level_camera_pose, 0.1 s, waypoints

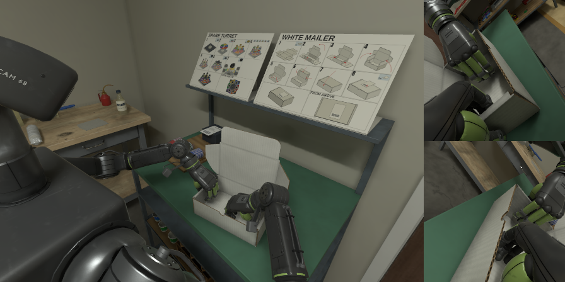R 83 604 508, 6 99 15, -83 -3 55, 50, tips 8 2 125, 20 67 124, 4 68 126, -12 69 121, -21 38 55. L -29 589 610, 7 99 12, -83 -1 56, 5, tips 14 -29 126, 21 -49 122, 5 -49 120, -11 -49 117, -23 -40 50. Base. Camera 1501, -1 48 88, 100 1 0
R521651377506599515417497555050t500500500i500500500m500500500r500500500l500500500 L493647403507599512417499556005t500500500i500500500m500500500r500500500l500500500 B500500500

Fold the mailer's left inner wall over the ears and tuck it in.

R521655377505599515417496555047t503503501i500501501r500499499 L491653403505600507417500555012t503505499i499497501m500496501r501496501l502501503
